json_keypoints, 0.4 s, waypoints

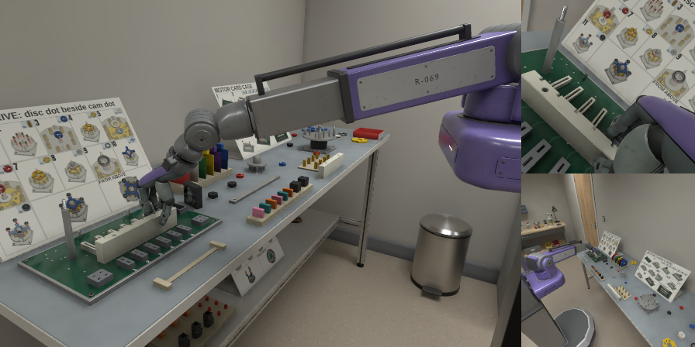R 724 252 46, -2 6 -100, 100 -8 -2, 15, tips 15 32 122, 21 63 123, 4 61 122, -12 59 119, -27 59 108. Base. Camera 284 866 394, 30 -90 -32, -95 -32 2
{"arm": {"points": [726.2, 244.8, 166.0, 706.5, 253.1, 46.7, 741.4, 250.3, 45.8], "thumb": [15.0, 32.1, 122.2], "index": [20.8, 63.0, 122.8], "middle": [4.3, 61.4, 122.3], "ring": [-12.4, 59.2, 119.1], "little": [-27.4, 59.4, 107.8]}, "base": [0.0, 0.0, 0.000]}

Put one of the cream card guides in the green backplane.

{"arm": {"points": [726.2, 244.7, 166.3, 705.9, 253.2, 47.0, 741.9, 250.4, 46.1], "thumb": [15.0, 31.0, 122.2], "index": [20.4, 63.8, 122.8], "middle": [4.2, 62.4, 122.3], "ring": [-12.5, 60.3, 119.1], "little": [-27.4, 60.0, 107.8]}}
